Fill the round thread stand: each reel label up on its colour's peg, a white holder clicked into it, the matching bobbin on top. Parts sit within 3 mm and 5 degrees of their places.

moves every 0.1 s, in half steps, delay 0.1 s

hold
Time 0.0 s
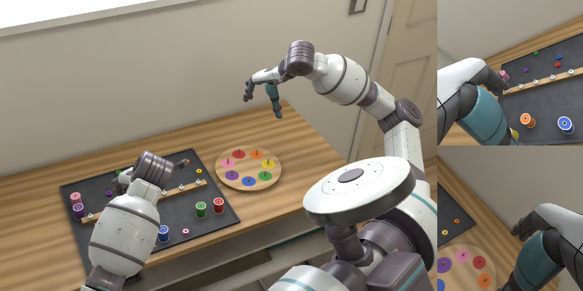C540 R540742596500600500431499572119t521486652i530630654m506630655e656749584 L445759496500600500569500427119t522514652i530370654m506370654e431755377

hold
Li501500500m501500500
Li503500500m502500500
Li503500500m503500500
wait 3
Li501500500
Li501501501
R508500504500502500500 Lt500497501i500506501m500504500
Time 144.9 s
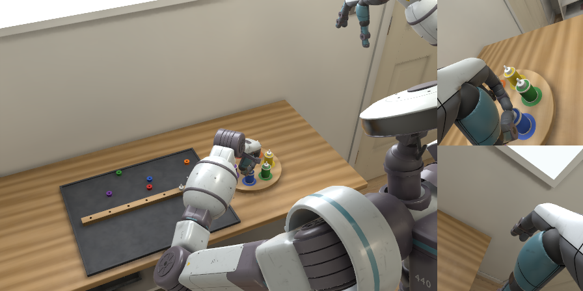C540 R610682612500600501465499593119t521486652i530630654m506630655e707693552 L530797573503600507454508412000t524452632i528432635m509445579e477771444

hold
Lt500501500i500499500
Li500499500
Lt500502500i499498500
Li500498500
L500498500i500498500
L500482500i500499500
L494462500498500500500m500501502
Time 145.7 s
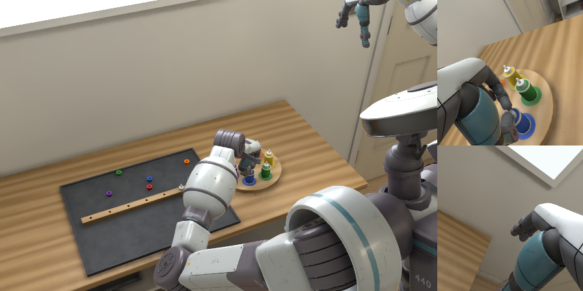C540 R610682612500600501465499593119t521486652i530630654m506630655e707693552 L530796573503600507454508412000t524455632i528428635m509445579e477770444

L470450496m500501507
L442454490498500502500t500501501i499499501m500500507
L414474484496500502500m500500508
L398494480m500500507e456470468
L392508480m500500503
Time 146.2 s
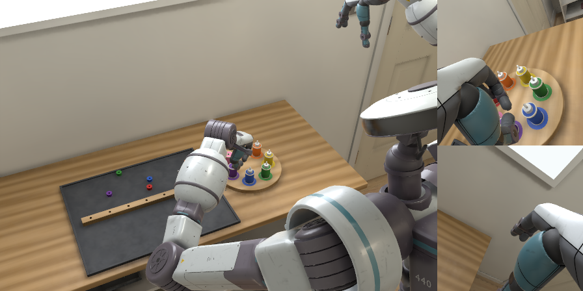C540 R610682612500600501465499593119t521486652i530630654m506630655e708693552 L517787571502600505454505412000t524456633i527427635m509446588e469764441

L392514480498502500500m500500503
L394522480496502502500m500500502
L392522480496500502500
L394524480m500500502
L396526480498500502500m500500501
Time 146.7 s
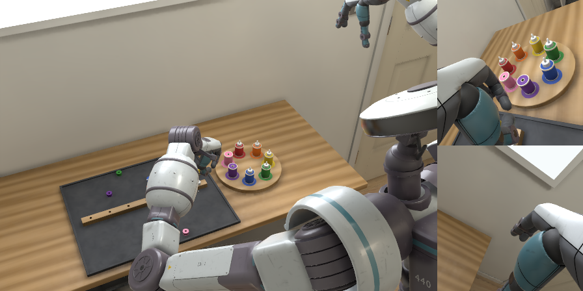C540 R610682612500600501465499594119t521486652i530630654m506630655e708693552 L489791566501600503453503412000t524456633i527427636m509446592e461759432

L404528482498500502500
L416530486496500502500
L444534490
L470532494498500502500
L488522498
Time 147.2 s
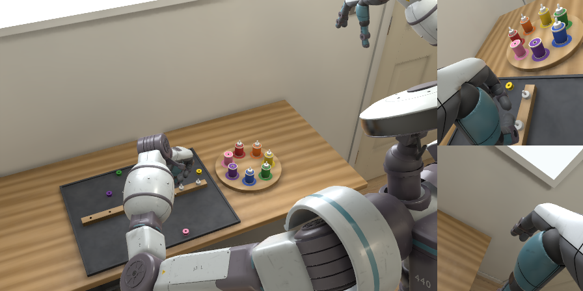C540 R610682612500600501465499593119t521486652i530630654m506630655e708693552 L469799562501600501453501412000t524456633i527427636m509446593e459758429

hold
L500500500
hold
hold
L504508500
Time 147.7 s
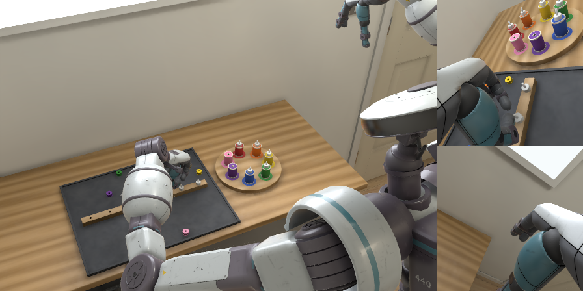C540 R610682612500600501465499593119t521486652i530630654m506630655e707693552 L468801562500600501453500412000t524456633i527427636m509446593e459758429

L506516500
L506522500
L502522500
L502520500
L500516500
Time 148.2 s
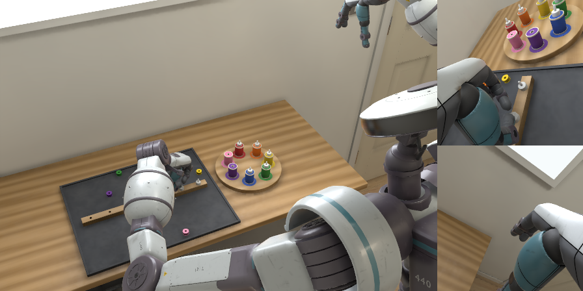C540 R610682612500600501465499593119t521486652i530630654m506630655e707693552 L469805562500600500453500412000t524456633i527427636m509446593e460760429

L500508500
hold
Lt500498500i500502500
Lt501495500i501505500
Li500502500
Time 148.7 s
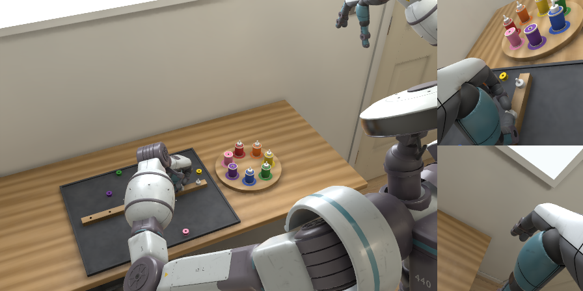C540 R610682612500600501465499593119t521486652i530630654m506630655e707693552 L469807562500600501453500412000t524455633i527428636m509446593e461760429

Lt500499499i500502498
Lt501497497i501505496m500500497
Lt501495497i502508496m500501496
Lm500501496
Lm500500496
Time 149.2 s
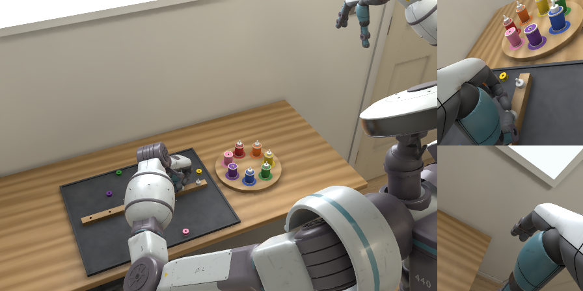C540 R610682613500600501465499594119t521486652i530630654m506630655e708693552 L469807562500600501453501412000t524454633i527428636m509446590e461760429

Li501507496m500500496
Lm500500496
Lm500500496
L500498498
L500480498500502500500m500500496
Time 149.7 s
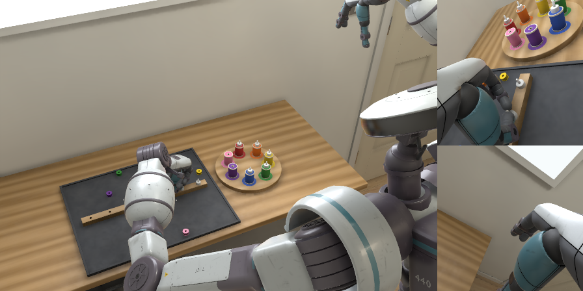C540 R610682612500600501465499593119t521486652i530630654m506630655e707693552 L469806562500600501453501412000t524454633i527428636m509446583e461760429

L502458500
L508430508502504498500t500496498m500499497
L522418518
L542422538502504498500m500498499e498476540
L564440556i501505499e510482558
